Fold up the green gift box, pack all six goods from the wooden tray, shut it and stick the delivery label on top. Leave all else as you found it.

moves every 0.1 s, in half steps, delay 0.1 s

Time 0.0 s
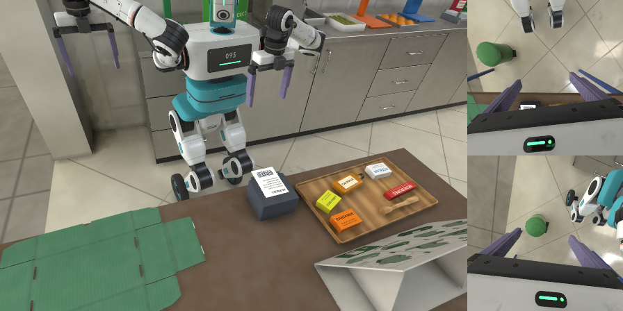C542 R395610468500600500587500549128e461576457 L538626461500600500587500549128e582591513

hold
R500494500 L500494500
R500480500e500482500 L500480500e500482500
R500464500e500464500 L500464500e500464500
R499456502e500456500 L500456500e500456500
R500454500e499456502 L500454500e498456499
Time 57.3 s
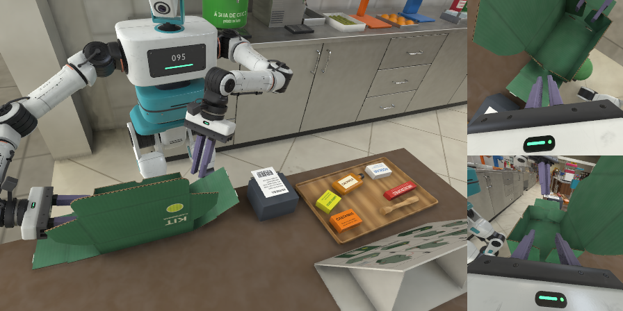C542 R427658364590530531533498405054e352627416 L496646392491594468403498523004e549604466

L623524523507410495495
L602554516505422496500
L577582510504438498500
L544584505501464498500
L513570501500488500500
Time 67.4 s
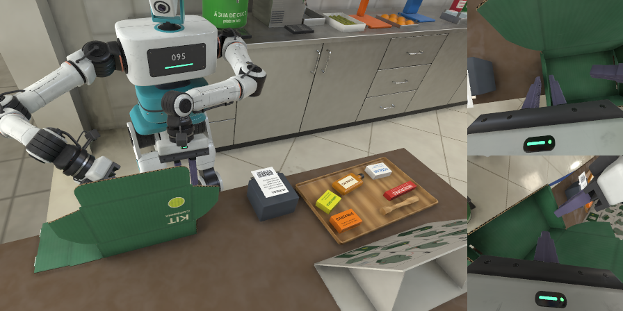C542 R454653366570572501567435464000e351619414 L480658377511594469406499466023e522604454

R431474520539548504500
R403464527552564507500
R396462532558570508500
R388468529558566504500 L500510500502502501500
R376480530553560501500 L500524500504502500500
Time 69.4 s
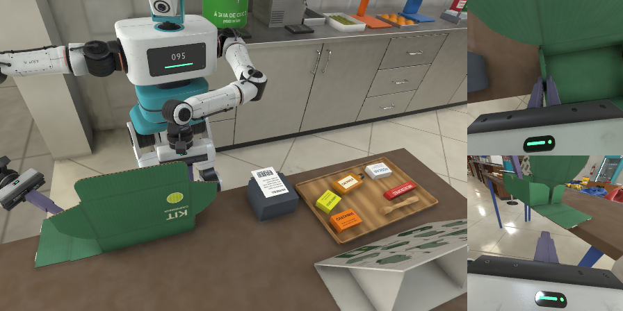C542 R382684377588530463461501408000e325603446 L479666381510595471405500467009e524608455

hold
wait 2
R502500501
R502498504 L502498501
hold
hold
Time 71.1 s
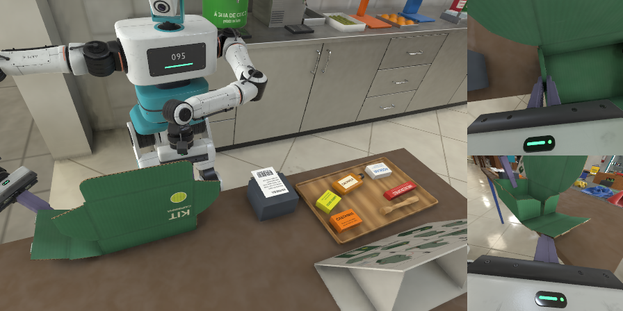C542 R393666364582551474470500405000e324599448 L479666381509595471406499466009e524608455

R544444512514484548500
R542442511515502546500
R538436511514524540500
R536432510512536535500
R541446501513548529500 L502500501
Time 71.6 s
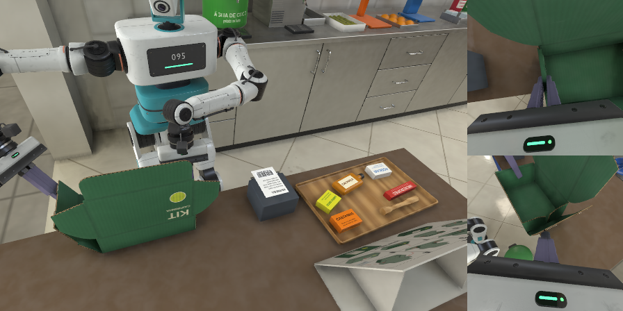C542 R403650367556580480465501406000e326598443 L479666381509595471406498467009e524608455

R546470490515558522500
R551482488515564518500
R551486484516574516526
R546492476519588516500
R539502481517576510540
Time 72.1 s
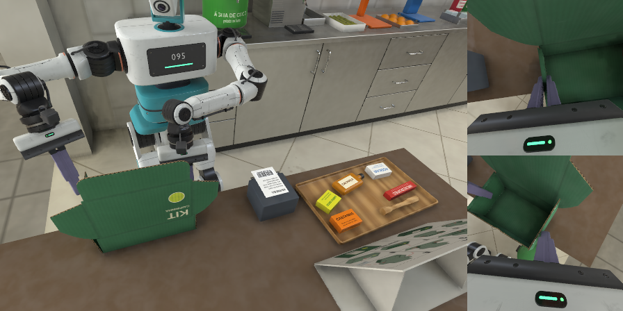C542 R417642363518593469412501452000e344608418 L479666381510595471406500467009e524608455

R530514497509538505540
R524524507503508502540
R523534511502500501540
R524548510500500500539
R523562509
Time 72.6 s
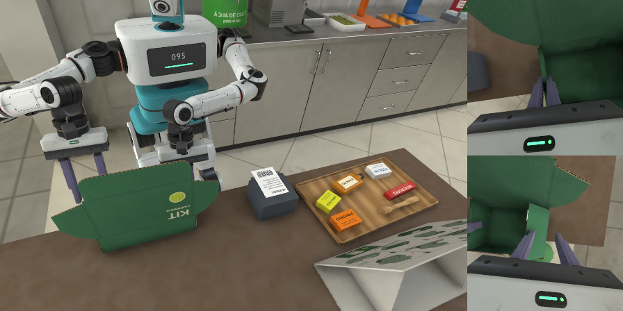C542 R423647363510595470405500468076e353611412 L479666381510595471406500467009e524608455

R515574506501498498493
R508578502
R500574500500500500473
R492568498
R488556497502500501480
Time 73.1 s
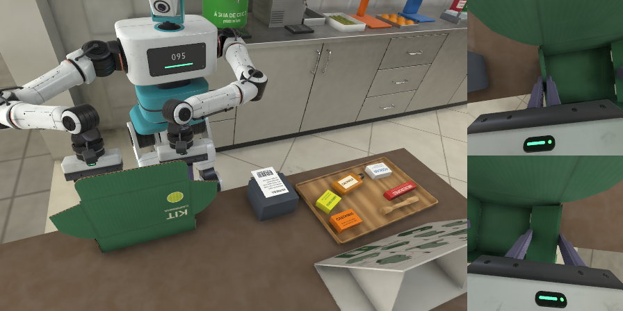C542 R426666364511595470405501468057e351617414 L479666381510595471405500468009e524608455

R486540496e485498510
R489526498500498500490e489494507
R490512497
R492506498500500500468
R489504496
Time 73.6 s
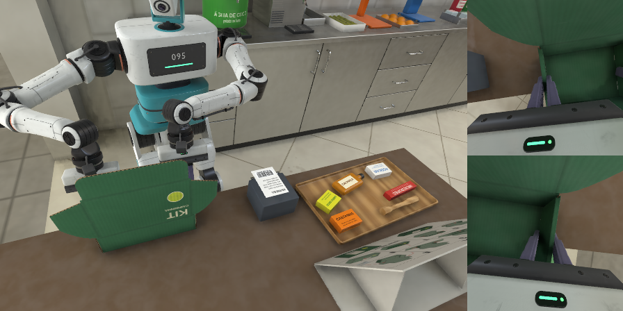C542 R423673363511595470405500467030e348616416 L479666381510595471405500467009e524608455

R489504496
R492506498501500503500
hold
hold
hold
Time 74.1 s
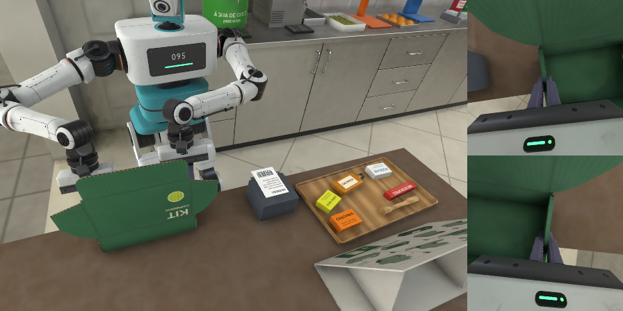C542 R421673362511595470405500468009e347616417 L479666381510595471405500467009e524608455

R503502502 L497496498
R503490502e503488499 L497484498e500488500
R503472502e503470499 L496468500e500472500
R503454502e504458498 L496454500e500458500
R503446502e504454498 L496446500e502452501
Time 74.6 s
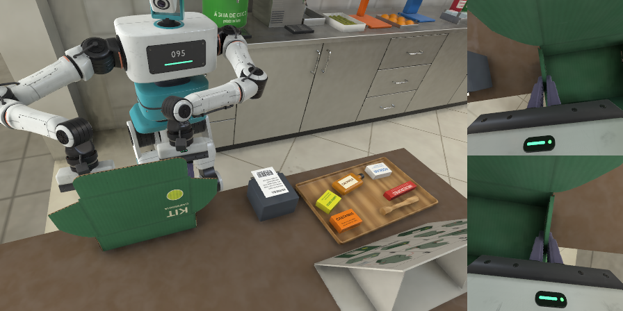C542 R421668362511595471405501468009e347610417 L479660381510595471405501467009e524602455

R503446502e504454498 L497446498e502452501
R502450501e504456498 L497450498e500454500
R503454502e504456498 L497454498e500456500
R503456502e504456498 L497456498e500456500
R502462501e503458499 L496460500e502460501
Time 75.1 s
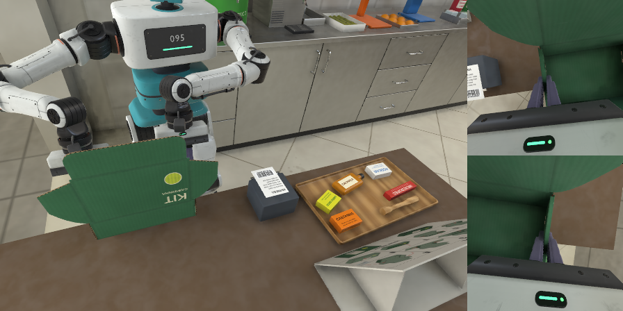C542 R421655362511595471405501468009e347597417 L479647381510595471405501468009e524589455

R504472500e503464499 L496472500e502468501
L497488498
hold
R502500501
hold
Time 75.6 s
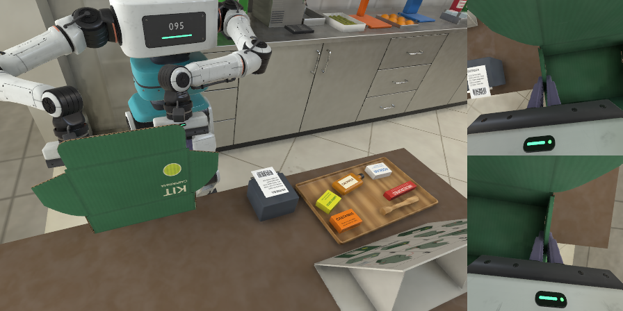C542 R421651362511595471405501468009e347593417 L479643381510595471405500467009e524585455

hold
B500500501
B500500505
B500500514
B500500524
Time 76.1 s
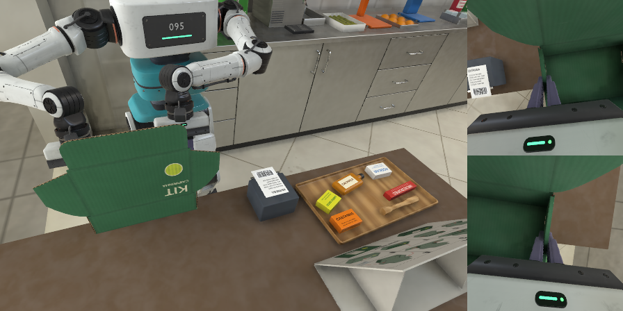C542 R424651362511595471406501466009e349593415 L482643382511595472406501466009e525585456

R506498501 B500500533
L500498500 B500500541
B500500549
B500500556
R503498502 B500500563
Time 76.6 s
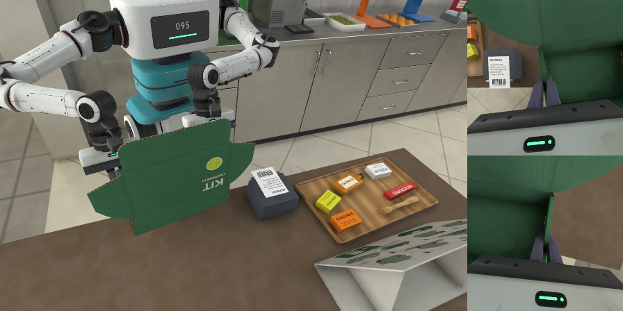C542 R450651361516595473413501450009e367593400 L504643390516595474413501450009e534585471

B500500569
R503498502 B500500573
B500500576
R503498502 B500500577
L497498498 B500500578
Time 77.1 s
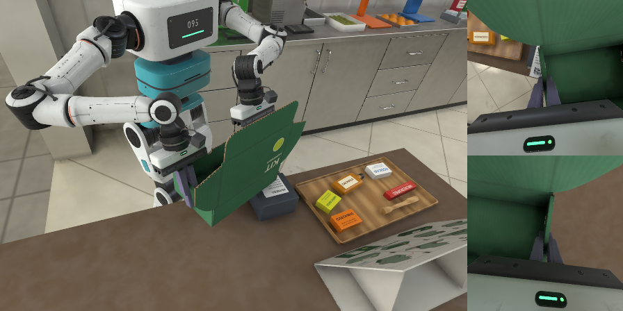C542 R493651368523595479431501428009e403593383 L537643412522595479431500428009e542585498

B500500578
B500500577
L497496498498500499500 B500500574
B500500570
B500500565
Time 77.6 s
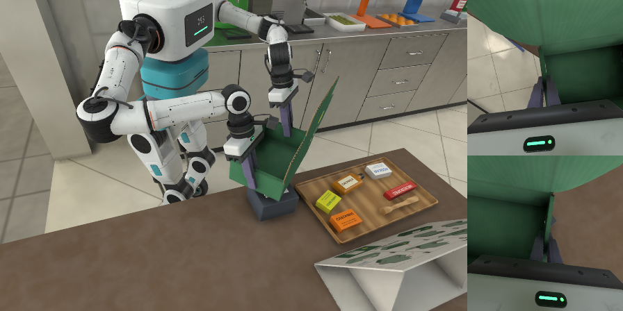C542 R536651391529595487457501410009e443593376 L564643446528595488457501410009e542585527

B500500559
L497498494 B500500552
R500498500 B500500544
B500500535
R499498502 B500500526
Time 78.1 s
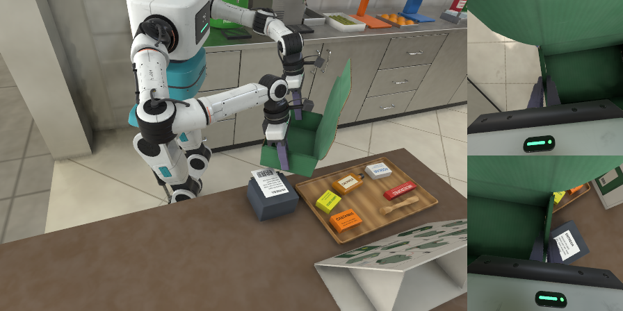C542 R555651408530595492472501404009e469593378 L573643466530595492473501404009e538585545

B500500517
R497498501 L497498494 B500500508
B503500497
L499498495 B508500486
R502500501 B515500474
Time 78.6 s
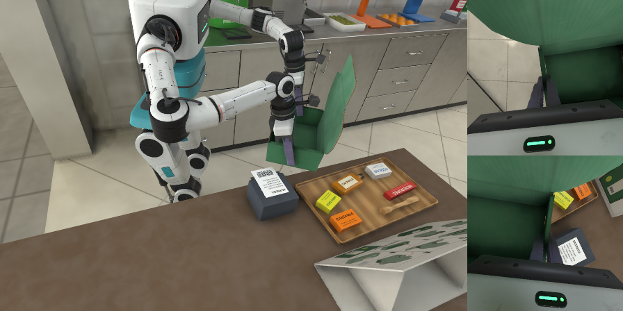C542 R557650407530595492472501404009e471593378 L575642466530595492473501404009e539585546

L501500494 B522499464
R500500500 B528499454
B533499445
L499498495 B538498437
B541497432
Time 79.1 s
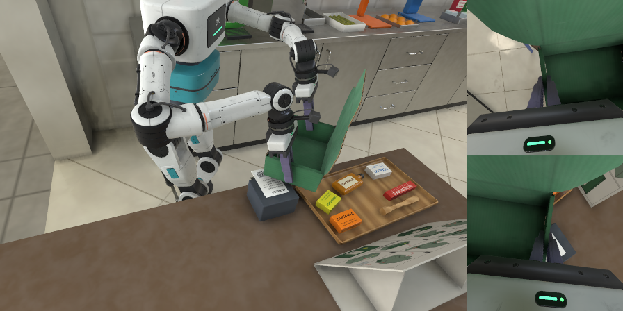C542 R552650386528595486456501410009e461593372 L580642440528595487456501410009e559585524

R500500500 B544497428
B545497425
L498498496497500501500 B545497424
B544497425
B543497428
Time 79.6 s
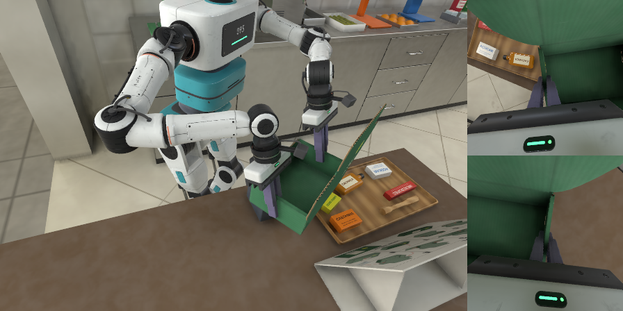C542 R532651351523595479430501429009e444592368 L577642394522595479430501429009e581585484

B541497432
B537498438
B532498446
R502498504 L497498501 B527499455
B521499465
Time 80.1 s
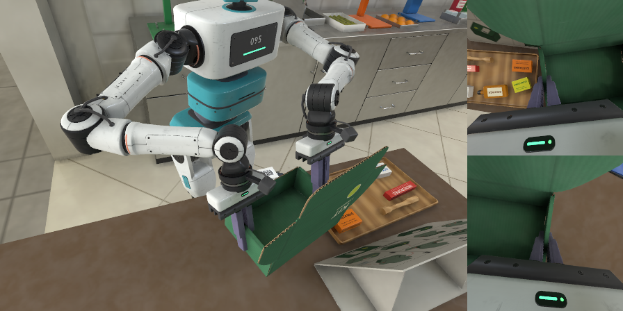C542 R515651333518595475417501444009e430592367 L567643367518595475417501444009e590585449

B515500475
R502496504 B508500486
R505496503 L500498500 B502500494
B500500491
B500500481
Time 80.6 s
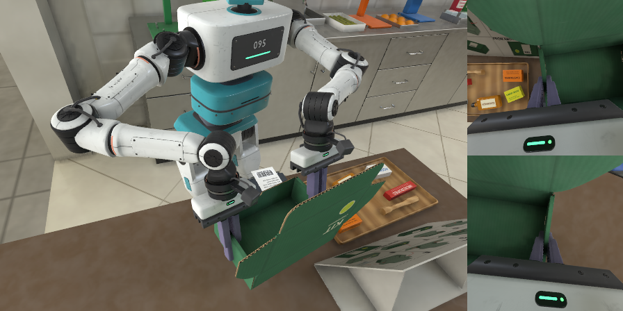C542 R509651330516595473414500449009e426593368 L563643360516595474414500449009e591585441

L495498497 B500500469
R499500502 B500500459
L494498499 B500500450
B500500442
R502498501 B500500436
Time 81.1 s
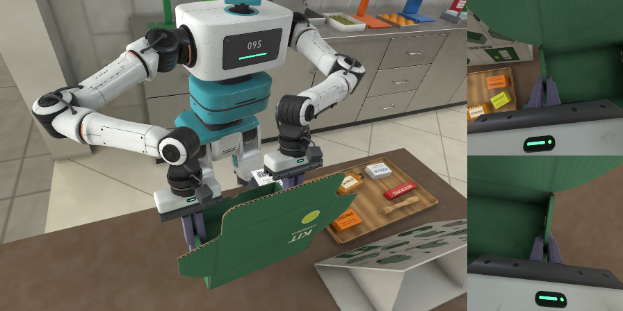C542 R479651331511595471406501467009e408593383 L538643350511595471406501466009e583585427

L494498499 B500500431
R502498501 B500500426
B500500424
B500500424
R503498502 B500500425
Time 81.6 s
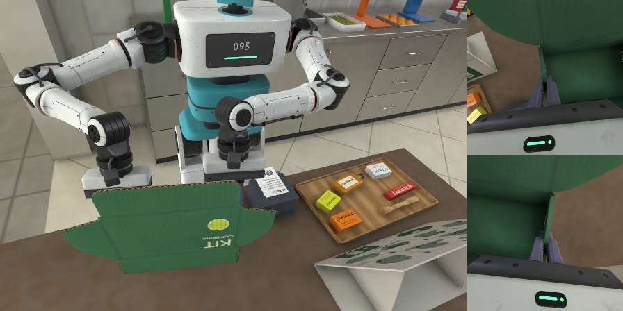C542 R437651344502595469400501495009e383592414 L498643346502595470400501495009e563585406

B500500427
B500500431
B500500437
B500500444
B500500452
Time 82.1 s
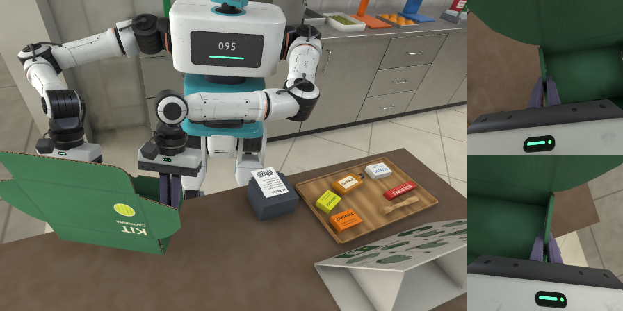C542 R405651364494595469402501520009e369592446 L465643351495595470402501519009e542585393

R505498499 B500500461
L500498500 B500500471
B500500481
hold
R504498498
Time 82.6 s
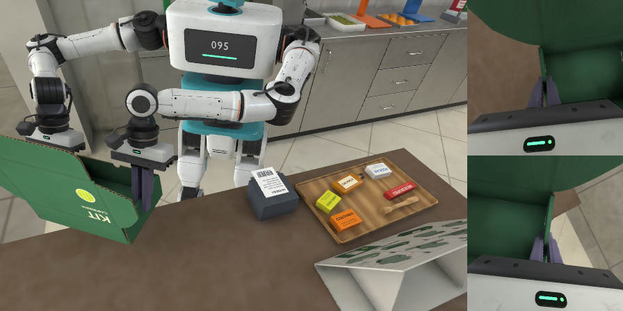C542 R396651372492595470404501528009e367593459 L454642354492595470404501527009e533585389

hold
L497500501
hold
hold
R530506497500498500500 L531506499500498500500
R561510491500496500500 L563512500500496500500
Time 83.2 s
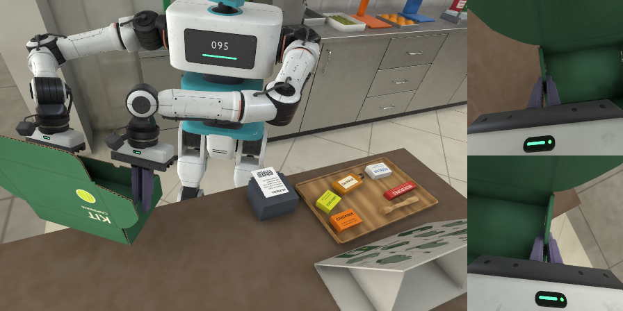C542 R398651372492595469404501527009e367593458 L457643354493595470404501526009e536585389

R581512487500494500500 L585516497500496500500
R590514485500494500500 L593518496500494500500
R592518485500494500500 L596520498500494500500
R594518486501494498500 L599520497501494498500
R594516486501494498500 L599518497501494498500
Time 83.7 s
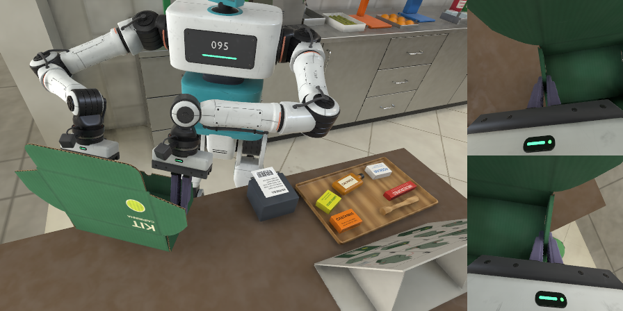C542 R423656368493595469403500522009e376601442 L482648353494595470402500522009e561590385

R594516486500494500500 L598518499500494500500
R594516486500494500500 L598520499500494500500
R594516486500494500500 L596520498501494498500
R592516485501494498500 L597518496501494498500
R590520485499494497500 L594522497500494500500
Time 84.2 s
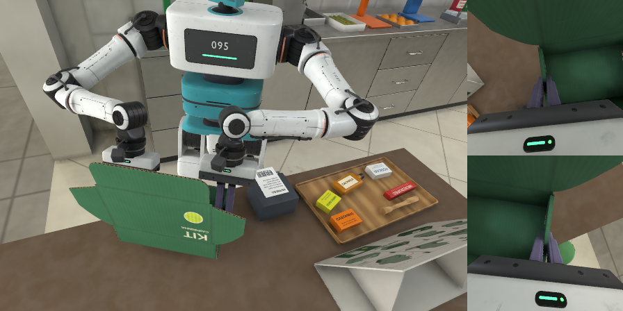C542 R451661363495595469401500516009e391608426 L512653352495595470401500516009e585592390

R576534489498494499500 L582536499500494500500
R557550494 L563550500
R528552496 L533552499
R505542499 L512544500
R497524501 L502526501
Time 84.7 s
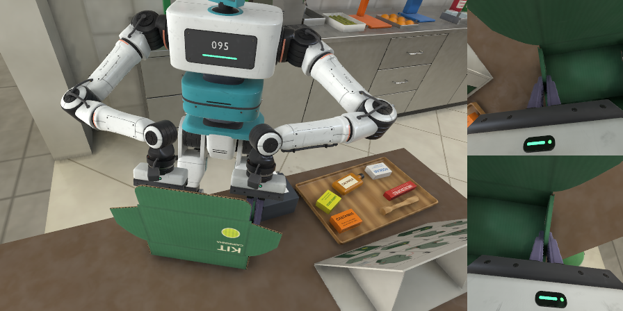C542 R462673361496595469401500514009e401614422 L523666352496595470401500514009e597597396

L502510501
hold
hold
L503500499501500498515
L503500499501500498513
hold
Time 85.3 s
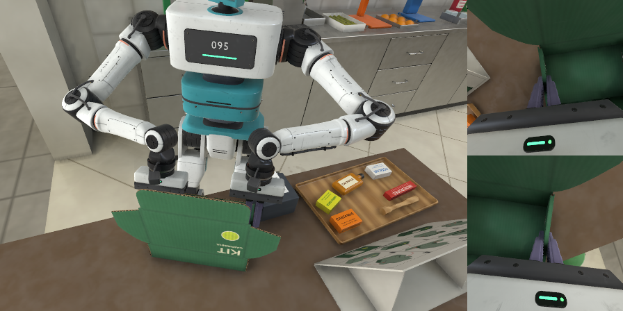C542 R462673361496595469401500514009e401615422 L523666352496595469401500514009e597598396

hold
L499492502
L497450501500502500500
L496412500498510499497
L480426502488544497500
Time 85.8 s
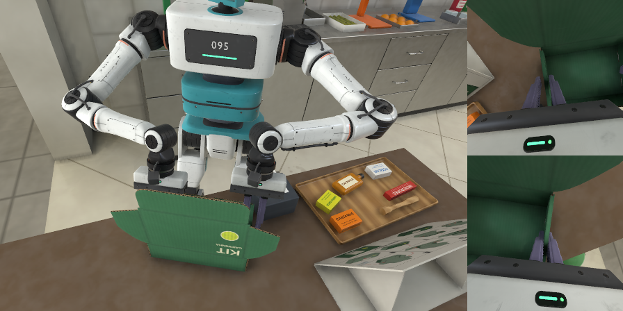C542 R461673361496595469401500514009e401615422 L522654352494594468402501522019e597593396

L465458505479578497497
L458476505474592497500e536482518
L454482508473596496496
R500500500 L453486509471598495500
L452490507470596496500
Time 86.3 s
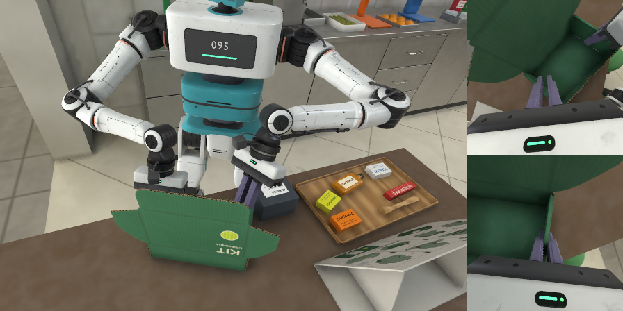C542 R461673361496595469401500514009e401615422 L511648354468587462448518583012e605589400

L449500500465594496500
L445508495461592496496
L445512491460586497500e493504496
Re497492498 L448512493462582498495e488492488
L453512493463578499500e480488483
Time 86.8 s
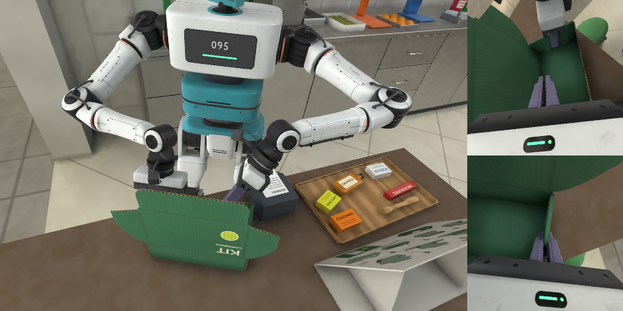C542 R461673361496595469401500514009e401614422 L496650353441576472525550583000e605590400

L455512494464572498500e473500482
L456516493464568498500e467516481
L451530488462566501500e461540484
L450540482459564506500e454572492
L444552486461558507500e440596500
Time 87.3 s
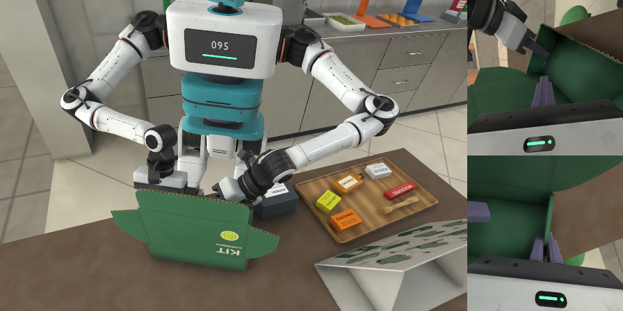C542 R461673361496595469401500514009e401614422 L483656350428568490563571530000e594598395

L431574492468546507500e422592499
L423578497477530503500e417566495
R500500500499498497500 L432558502e431538495
R500498500 L449534505496502500500e454516496
L470516503e473508498
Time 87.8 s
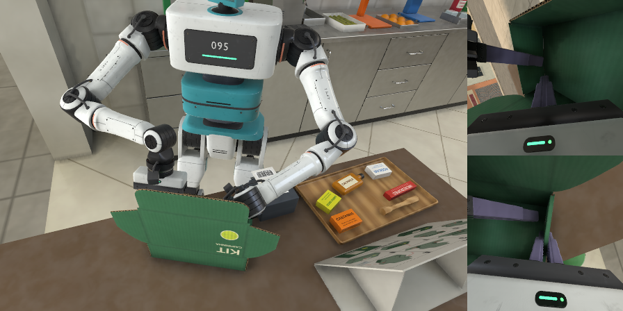C542 R461673361497595469401501513009e400614422 L465673349424565498565576502000e575614395

L486510501e488504500
L495514501
R503500499500500500514 L497518501499500497500
R503500499500500500513 L499514502498500492500
L499514502499500490500
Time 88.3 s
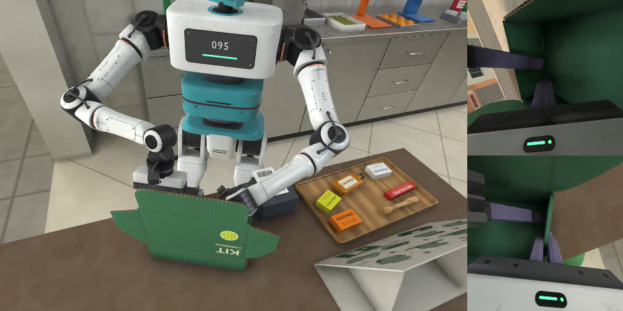C542 R461673361496595469401500514009e400614422 L463675349425567496567575501000e573614394

L499514502500500493500
R500486500
R496458500
R494430499
R497414498
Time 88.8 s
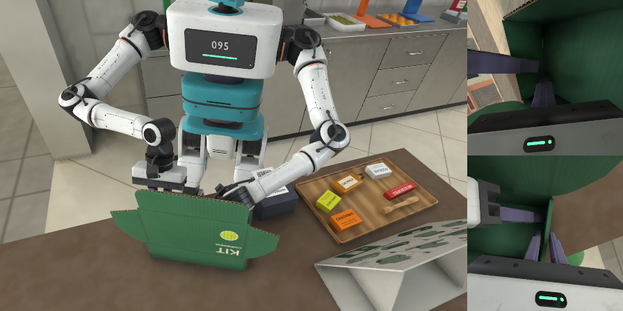C542 R461662361496595468401501514022e399610421 L463675349426567496568574501000e573613394

R493422496501500505500
R481452489503502518500
R476484486505502524500
R485510489
R496526495
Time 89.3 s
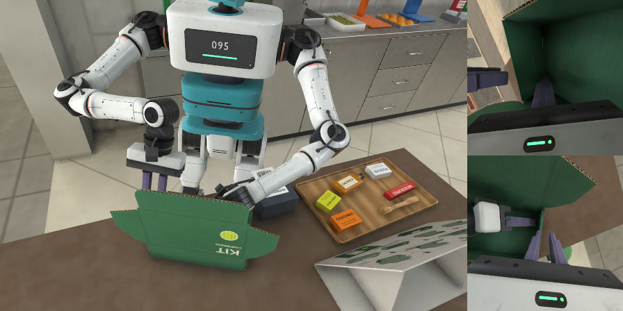C542 R457653359485594471402489514022e403604415 L463675349426567496567574501000e573613394

R498532499
R500528500
R498530499
R498536499 L499512502503500499500
R496540500 L499512502504500505500
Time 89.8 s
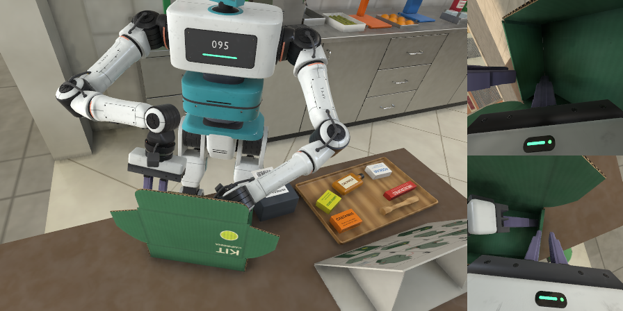C542 R458656359486594469402490514021e403605416 L463675349426567496567574501000e572613394

R496540500 L499512502502500508500
hold
hold
hold
hold
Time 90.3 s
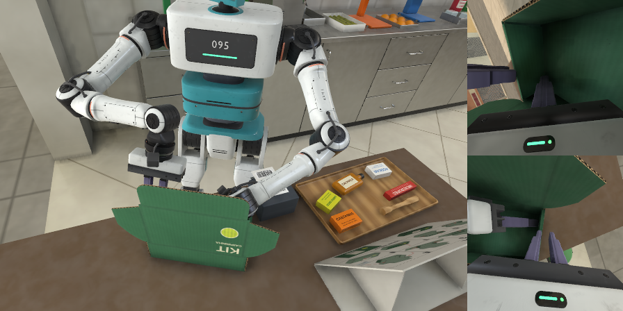C542 R458657359486594469402490514020e403605416 L463675349423564496564577501000e574616395

hold
R494514499503502502500 L532478498
R489486498503500502503 L564442493506498497500
R478456499502486501500 L582416495514482496500
R465434500501468498505 L584414507525466494514
R451442504500450496500 L571432514535452492507
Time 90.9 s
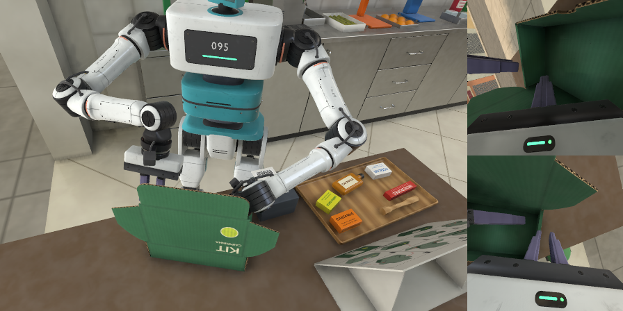C542 R454650359488595470401490506025e397601418 L477662349425566493565575513000e591605396

R442458503501440494500 L557452517541440494500
R436464502504436493503 L548464517541434496512
R435462504504434493500 L541476513537432501500e536486518
R434462506504432493504 L541486510536430502508e524522523
R429460507504428493500 L543488509537424503500e517522519
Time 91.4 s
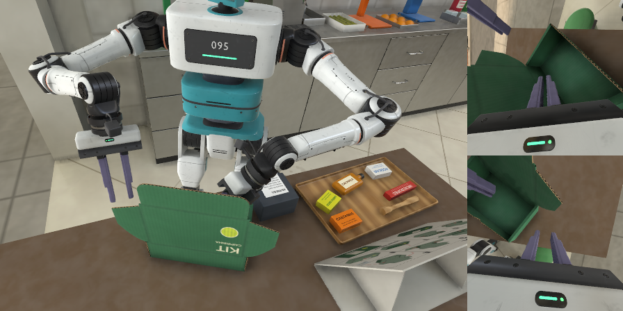C542 R437638360512595472414496450034e379593433 L491651353437574477541557571004e603598400

R423458508505424491503 L546488508540418503528
R421458509503422490500 L553488512540416503500
R422458510502424492500 L565488519539418504508
R434464510503434495500 L589492531533434503500
R451472508502448497500 L609498543525452501505
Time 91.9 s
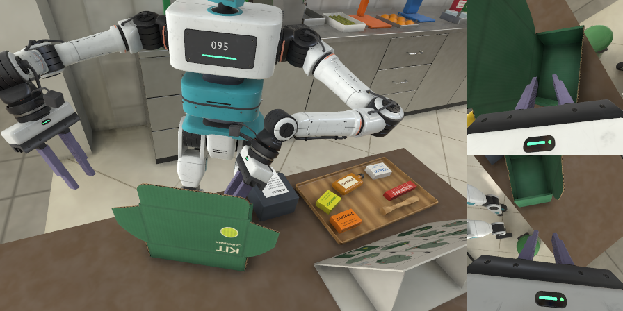C542 R416626363534594492467504406037e376588436 L507647357458583464473526593040e609598405

R474486505501472498500 L618502548519468499500
L617504550514478499505
L618506548513482498500
L617510550514484499505
L615512549514484499500
